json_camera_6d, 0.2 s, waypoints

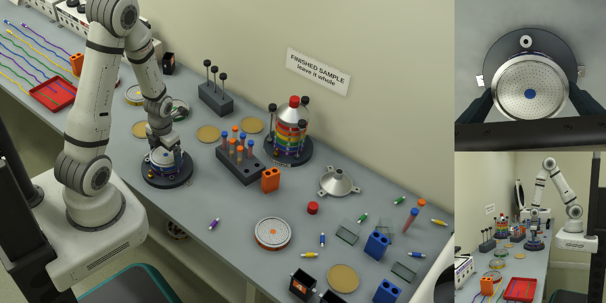R -204 14 1553, 0 69 73, 75 48 -46, 107. Base. Camera 1203, 0 -69 -72
{"arm": {"position": [-0.204, 0.014, 1.553], "rotation": [0.663, -0.543, 0.515, 0.748, 0.482, -0.456], "gripper": 0.107}, "base": [0.000, 0.000, 0.000]}

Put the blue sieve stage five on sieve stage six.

{"arm": {"position": [-0.204, 0.018, 1.558], "rotation": [0.664, -0.543, 0.514, 0.748, 0.482, -0.456], "gripper": 0.097}, "base": [0.000, 0.000, 0.000]}
